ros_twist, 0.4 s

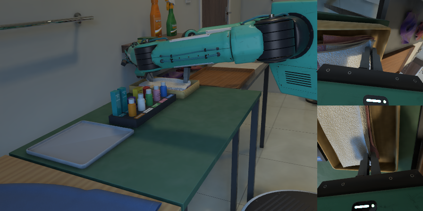R 640 80 800, -11 24 -96, 40 -88 -26, 5. L 816 166 797, 25 -58 -78, 32 -71 63, 4. Base. Camera -414 1023 1173, 76 -55 -33, -60 -80 -6

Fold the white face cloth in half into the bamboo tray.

right_twist: {linear: {x: 0.000, y: -0.001, z: -0.001}, angular: {x: 0.00, y: 0.00, z: 0.00}}
right_gripper: {position: 0.005}
left_twist: {linear: {x: 0.001, y: 0.002, z: 0.000}, angular: {x: 0.00, y: 0.00, z: 0.00}}
left_gripper: {position: 0.004}
cmd_vel: {linear: {x: 0.000, y: 0.000}, angular: {z: 0.000}}
